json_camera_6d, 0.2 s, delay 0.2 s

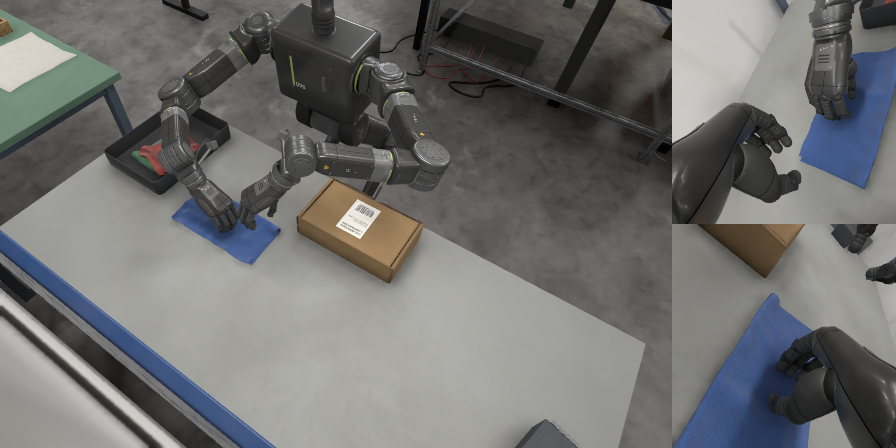R -313 -14 1266, -1 60 80, 82 46 -34, 28, tips 15 25 125, 21 69 126, 4 69 126, -12 69 122, -27 71 109. L -187 -23 1118, -3 59 81, 96 -21 19, 30, tips 15 -24 124, 21 -69 125, 4 -70 126, -12 -70 121, -27 -72 109. Base. Camera 1883, 3 -59 -80
{"right": {"position": [-0.313, -0.014, 1.266], "rotation": [0.571, -0.650, 0.502, 0.821, 0.462, -0.336], "gripper": 0.028, "thumb": [0.015, 0.025, 0.125], "index": [0.021, 0.069, 0.126], "middle": [0.004, 0.069, 0.126], "ring": [-0.012, 0.069, 0.122], "little": [-0.027, 0.071, 0.109]}, "left": {"position": [-0.187, -0.023, 1.118], "rotation": [-0.278, -0.781, 0.560, 0.960, -0.208, 0.186], "gripper": 0.030, "thumb": [0.015, -0.024, 0.124], "index": [0.021, -0.069, 0.125], "middle": [0.004, -0.070, 0.126], "ring": [-0.012, -0.070, 0.121], "little": [-0.027, -0.072, 0.109]}, "base": [0.000, 0.000, 0.000]}

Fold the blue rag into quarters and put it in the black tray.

{"right": {"position": [-0.314, -0.016, 1.265], "rotation": [0.571, -0.650, 0.502, 0.821, 0.462, -0.336], "gripper": 0.057, "thumb": [0.015, 0.008, 0.125], "index": [0.021, 0.085, 0.126], "middle": [0.004, 0.085, 0.126], "ring": [-0.013, 0.085, 0.122], "little": [-0.027, 0.087, 0.109]}, "left": {"position": [-0.187, -0.023, 1.118], "rotation": [-0.278, -0.781, 0.560, 0.960, -0.208, 0.186], "gripper": 0.030, "thumb": [0.015, -0.024, 0.124], "index": [0.021, -0.069, 0.126], "middle": [0.004, -0.070, 0.126], "ring": [-0.012, -0.069, 0.121], "little": [-0.028, -0.072, 0.109]}, "base": [0.000, 0.000, 0.000]}
